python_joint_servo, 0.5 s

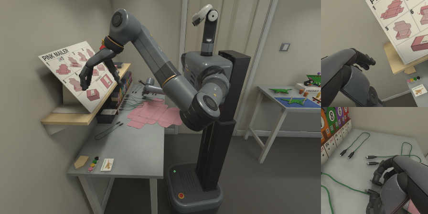R joints -13 12 21 101 -18 -72 106, 383 -598 56, 46 -10 -88, -38 -92 -9, 11, tips 17 27 108, 26 65 109, 6 44 75, -13 40 67. L joints 62 72 -22 117 74 -101 50, 556 241 523, 0 0 -100, -100 0 0, 96, tips 17 13 122, 29 -106 123, 6 -107 125, -18 -107 121. Torso joints 735. Base. Camera 428 817 743, -13 -85 -51, -99 15 0
right.servo_j([-0.230, 0.216, 0.375, 1.770, -0.317, -1.252, 1.842])
right.gripper.move(0.011)
right.move_thumb(0.017, 0.027, 0.108)
right.move_index(0.026, 0.065, 0.109)
right.move_middle(0.006, 0.044, 0.075)
right.move_ring(-0.013, 0.040, 0.067)
left.servo_j([1.083, 1.251, -0.378, 2.041, 1.295, -1.763, 0.870])
left.gripper.move(0.096)
left.move_thumb(0.017, 0.013, 0.122)
left.move_index(0.029, -0.106, 0.123)
left.move_middle(0.006, -0.107, 0.125)
left.move_ring(-0.018, -0.107, 0.121)
torso.move(0.735)
base.move(0.000, 0.000, 0.000)

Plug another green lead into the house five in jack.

right.servo_j([-0.408, 0.224, 0.389, 1.826, -0.266, -1.139, 1.842])
right.move_thumb(0.017, 0.028, 0.108)
right.move_index(0.025, 0.065, 0.109)
right.move_ring(-0.013, 0.041, 0.066)
left.servo_j([1.085, 1.250, -0.379, 2.038, 1.294, -1.763, 0.868])
